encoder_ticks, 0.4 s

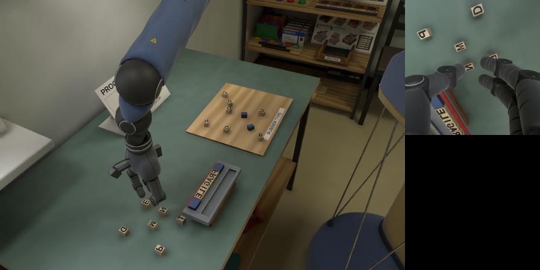R joints 103 9 -119 78 -66 16 -139, 876 26 106, 2 -1 -100, 47 -88 2, 21, tips 0 -23 177, 15 21 178, -15 21 178. Torso joints 666. Camera 782 595 797, -7 -75 -66, -99 14 -4
3218,2153,693,2939,1297,2233,470,21,0,-23,177,15,21,178,-15,21,178,666

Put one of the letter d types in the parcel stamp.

3175,2064,657,2754,1309,2276,389,21,0,-23,177,15,22,178,-15,20,178,666
